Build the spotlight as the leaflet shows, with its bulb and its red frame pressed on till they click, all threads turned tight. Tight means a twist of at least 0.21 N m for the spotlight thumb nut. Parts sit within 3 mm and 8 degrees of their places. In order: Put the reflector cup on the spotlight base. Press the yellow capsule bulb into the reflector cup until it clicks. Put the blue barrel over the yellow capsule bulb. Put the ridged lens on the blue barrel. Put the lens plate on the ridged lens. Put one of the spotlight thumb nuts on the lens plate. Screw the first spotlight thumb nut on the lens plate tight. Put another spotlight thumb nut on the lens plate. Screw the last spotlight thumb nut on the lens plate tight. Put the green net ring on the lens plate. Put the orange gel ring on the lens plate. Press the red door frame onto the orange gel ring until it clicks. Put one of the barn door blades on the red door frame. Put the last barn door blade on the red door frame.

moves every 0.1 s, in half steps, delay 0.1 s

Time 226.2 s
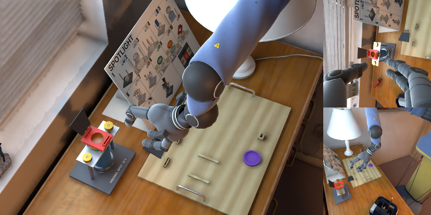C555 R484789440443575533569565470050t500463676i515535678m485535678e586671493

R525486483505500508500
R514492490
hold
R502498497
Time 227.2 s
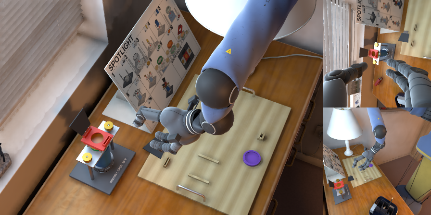C555 R489787438440572535566569471050t500463676i515535678m485535678e586670493

hold
Rt500497501i500503501m500503501
Rt500484505i500516504m500516504
Rt500469505i500530504m500533504
Rt500455501i500546501m500547500
Rt500462497i500542497m500536497
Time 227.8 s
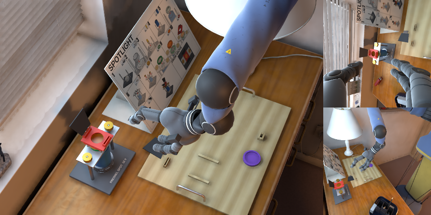C555 R489787438440572535566569471078t500449681i515549681m485550682e586670493

Rm500525495
Rt500486496
hold
Rt500496498
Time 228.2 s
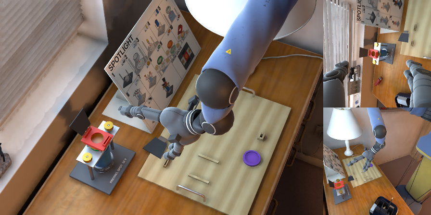C555 R489787438440572535566569471152t500411678i515590679m485588679e586670493

R501500498497504501500t500509500i500492500m500491500
R502504501492510502500t500513500i500488499m500488500
R501514506482520505500t500512500i500490499m500488500
R501524513471534505500t500509499i500491499m500489499
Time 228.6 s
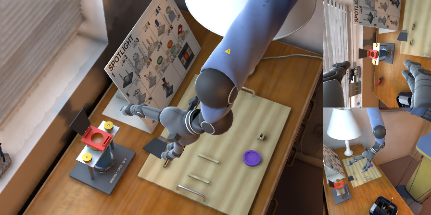C555 R489788439441573535564568465140t500417677i515580679m485580678e586671494

R502534518461548508500t500507500i500489500m500489500
R504540524454556508500t500506500i500488500m500489500e526532515
R504544527454562508500t500507500i500488500m500488500e523534513
R502544525454566508500t500507500i500488500m500488500e520534510
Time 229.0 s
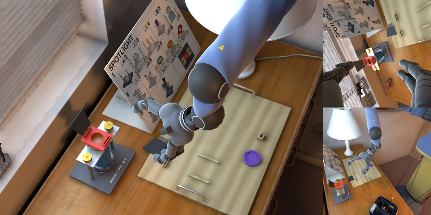C555 R489796444449580532541555428119t500426677i515568678m485567678e589676496

R504546524455568507500t500507500i500488500m500488500e516534508
R502546525458568506500t500508500i500488500m500488500e514534507
R502546525461570505500t500509500i500488500m500488499e511538505
R503546528462572506500t500509499i500488496m500489495e508534505
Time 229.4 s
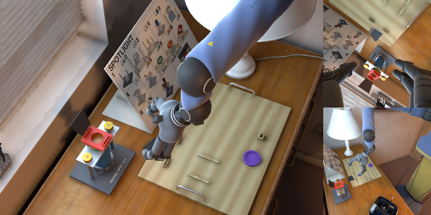C555 R490807449460587528495529404096t500435677i515554678m485553678e591683497

R503544528465572506500t500509500i500495500m500495499
R502544525467572503500t500509500i500495496m500497497
R502546525470574502500t500510500
R502546525473576501500t500508497i500498499m500499500e492536497
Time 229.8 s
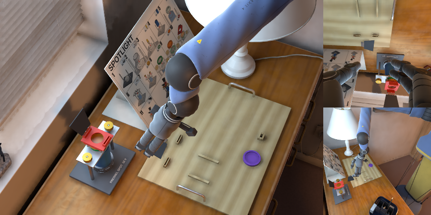C555 R490816455469592524451507413079t500444677i515546677m485545676e592690497

R504546527474576500500t500502500i500497499m500497499e492532497
R501546527477576499500t500502499i500500499m500500499e491536496
R501546527479578499500t500503500i500498499m500499499e487538494
R501544527482578498500t500508499i500497500m500497500
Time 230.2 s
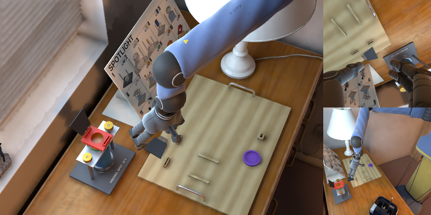C555 R491828462483597519409492459069t500451676i515543674m485543674e590697496

R502546525485578497500t500503500i500499500m500499500
R502548525486578496500t500505499i500497499m500497499
R502548525489578495500t500506499i500496499m500496499e477544485
R502546525492576495500t500507499i500495499m500495499e475538484
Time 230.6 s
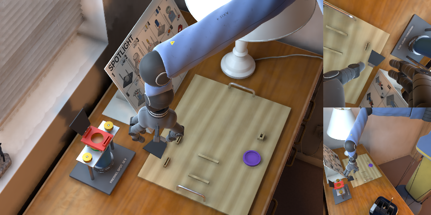C555 R491838468495599513402493516061t500457675i515540673m485540673e586706494

R502546523496570495500t500497498i500504501m500504501e472538481
R503546521497564493500t500494498m500505501
R503540514498546496500
R502534504501522498500
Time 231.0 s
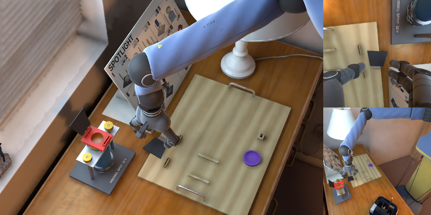C555 R492848472504599510418498557061t500458673i515541674m485541674e581713491

R502520501
hold
hold
R499496497
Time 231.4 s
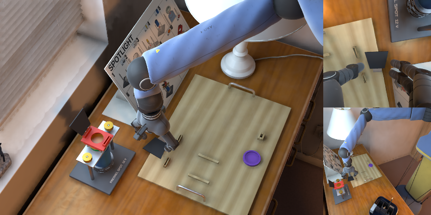C555 R492853473506599509424499565066t500455672i515543674m485543674e579717489

hold
R499502497
R501510496499500502500
R501518496
R499520497499500502500
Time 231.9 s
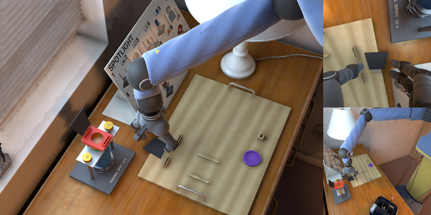C555 R492854473506599509424498565066t500455672i515543674m485543674e579718489

R499518497t500504494i500496494m500497494
R502512497499500502500t500503500i500498500m500499500
R502508497t500502498i500498496m500498496
R502506497t500503494i500497493m500496493
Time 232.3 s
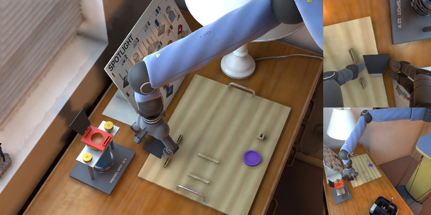C555 R491859473505600508424499565060t500458669i515540671m485541671e579721488

R501508496i500496493m500496493
R499510497t500503494i500496493m500496493
R500506500t500502496i500496494m500496494
R501504498i500496496m500496496
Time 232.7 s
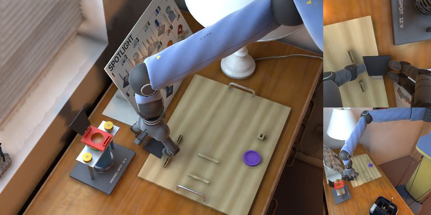C555 R492861473505600508424499565053t500461663i515537665m485537664e579722488

R501504498t500502498m500497498
Rt500501502i500500501m500501500
Rt500501505i500499500m500500501
hold
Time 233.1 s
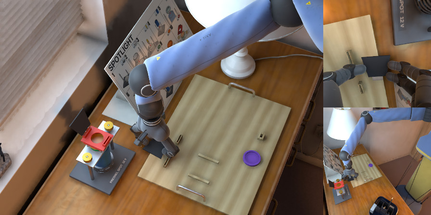C555 R491862473505600508424499565050t500461661i515534661m485533660e579722488

Rt500503502i500495498m500497499
Rt500504498
R501500498t500504497
R503492499e497494501
